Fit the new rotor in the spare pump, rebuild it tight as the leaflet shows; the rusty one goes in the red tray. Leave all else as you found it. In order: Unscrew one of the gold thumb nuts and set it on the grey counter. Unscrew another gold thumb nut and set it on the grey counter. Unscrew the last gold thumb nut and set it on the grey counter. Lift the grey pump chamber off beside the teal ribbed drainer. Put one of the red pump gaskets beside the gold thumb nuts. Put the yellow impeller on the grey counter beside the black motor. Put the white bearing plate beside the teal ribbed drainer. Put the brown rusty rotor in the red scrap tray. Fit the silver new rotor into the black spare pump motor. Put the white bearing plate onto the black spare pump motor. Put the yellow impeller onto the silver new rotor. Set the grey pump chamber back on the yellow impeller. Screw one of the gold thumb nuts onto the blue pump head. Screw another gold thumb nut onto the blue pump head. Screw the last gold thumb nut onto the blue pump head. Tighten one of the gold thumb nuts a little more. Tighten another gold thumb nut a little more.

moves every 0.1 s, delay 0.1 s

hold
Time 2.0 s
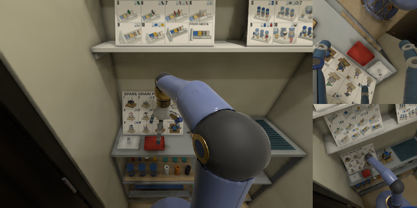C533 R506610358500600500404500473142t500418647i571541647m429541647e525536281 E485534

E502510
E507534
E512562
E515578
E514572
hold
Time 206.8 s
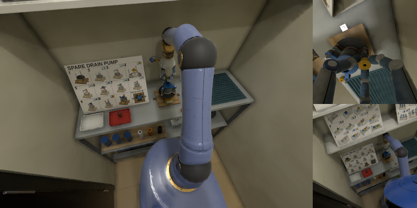C554 R513631397500600500570500571019t500481646i516508646m485509646e524546321 E489555

R500498500500557500500
R500498500500558500500
R500498500500558499500
R500498500501558499500
R500498500501558500500
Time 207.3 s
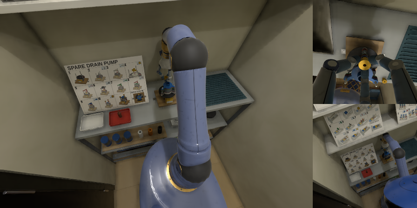C554 R513631397500600500597500476019t500481646i515508646m485509646e518546320 E489555

R500498500501558500500e493500499
R500498500500558500500
R501497500500555500500
R500497500500535500500
R500498500500513500500
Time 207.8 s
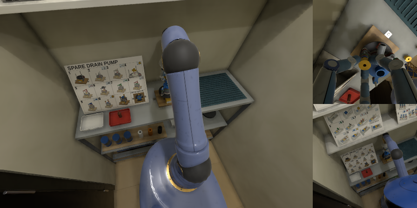C554 R513631397500600500529500404020t500482646i515508646m484509646e513547319 E489555

hold
hold
Rt500509496i489495495m511493494
R501498500500496500500t500503498i496498498m504497498
R501499500500477500500t500499500i501500500m499500500
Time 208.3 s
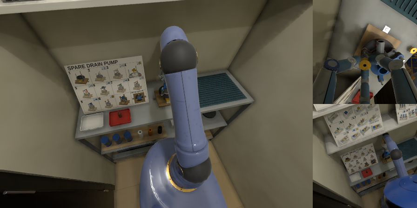C554 R513631397500600500519500402020t500482646i515509646m484509646e512547319 E489555

R501499500500456500500i501500500m499501500
R500499500500445500500t500498500i502500500m500501500
R500499500500442500500t500497500i502500500m499502500
R500500500500442500500t500496500i503501500m498502500
R500500500500443500500
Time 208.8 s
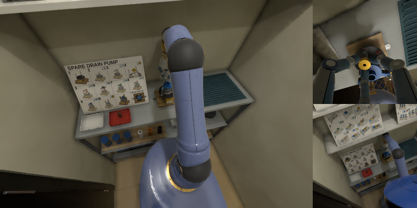C554 R513631397500600500585500447025t500478646i517510646m482510647e516546320 E489555

R500500500500442500500t500499500m498501500
R500500500499442500500t500499500i502501500
R501500500499442500500i502501500
R500500500500443500500i502501500
R500500500500442500500i501501500
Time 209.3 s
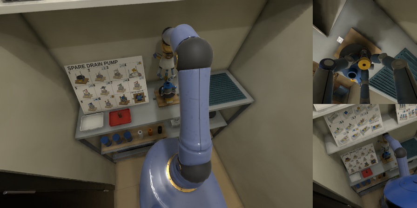C554 R513631397500600500588500547031t500476646i520511646m480512647e522546320 E489555

R500500500500443500500
R500500500499442500500
R500500499499443500500
R500500500500443500500
R501500500500442500500
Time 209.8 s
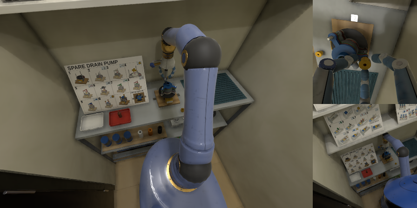C554 R513631397500600500505500600032t500476646i521512646m480512647e527546321 E489555

R500500500500442500500
R500500500499443500500
R500500500499442500500
R500500500500443500500
R500500500500443501500
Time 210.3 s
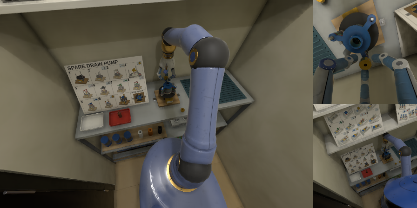C554 R513631397500600500416500554032t500476646i521512646m480512647e532547322 E489555

R500499500500443500500e515503503
R501500500500442500500
R501500499500443500500
R500500500500443500500
R499500500500443500500
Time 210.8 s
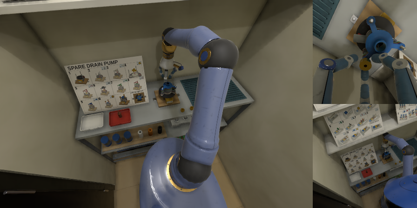C554 R513631397500600500411500454032t500476646i521512646m480512647e539548324 E489555

R500500500500443500500
R501499500500443500500
R500500500500442501500
R500500500500445501500
R500500499500465500500
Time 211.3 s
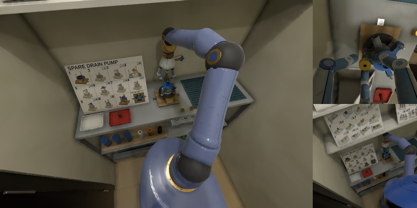C554 R513631397500600500493500400032t500476646i521512646m480512647e545551326 E489555

R500500499501486500500
hold
hold
Rt500502500i498499500m503498499
Rt500504500i496498500m505497499
Rm505497500
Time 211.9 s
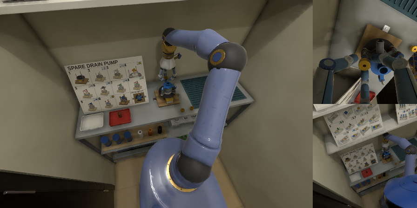C554 R513631397500600501515501401031t500476646i521512646m480512647e547552326 E489555

Rt500504500i496498500m504498500
Rt500504500i496498500m499501500
Rt500499500
Rt500503499i496498499m506497498
Rt500509496i490494494m514492494
R500500500500504500500
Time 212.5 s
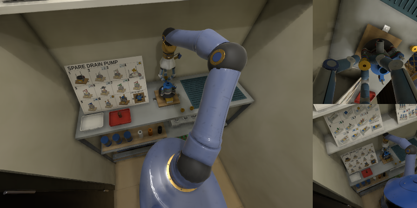C554 R513631397500600501515501401023t500480646i515509647m482510647e547552326 E489555

R500500500499523500500t500510495i488493493m514492493
R500499500499544500500t500511494i486493492m516491491
R500499500500556500500t500513494i483493491m518488490
R500499500500558500500t500514493i481492489m519486488
R500499500500558500500t500516492i478491487m521485486
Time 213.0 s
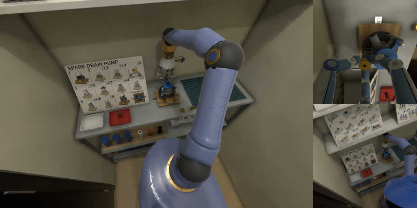C554 R513631397500600500463500407019t500482645i515507645m485510646e544550325 E489555

R501499501500558499500t500517492i477490486m522484485
R501499501500558499500t500516492
R500499501500558500500
R500499500500558500500
R501499500500557500500e492498498
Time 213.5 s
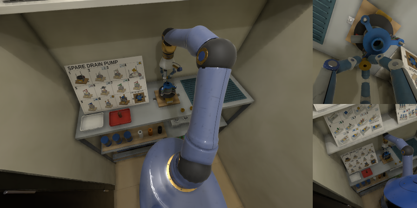C554 R513632397500600500401500485018t500483645i516507645m486510646e537548323 E489555

R501499501500558500500i476492486
R501498501500558500500
R501498501500557500500
R501499501500558500500
R501498501500557500500
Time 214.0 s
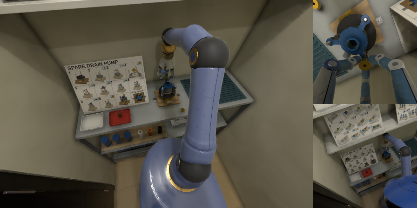C554 R513631397500600500437500578018t500483645i516507645m486510646e532546322 E489555

R501498501500558500500i476493486m521483485
R501498500500559500500
R501498500500559500500
R501498500500558500500
R501498500500558500500
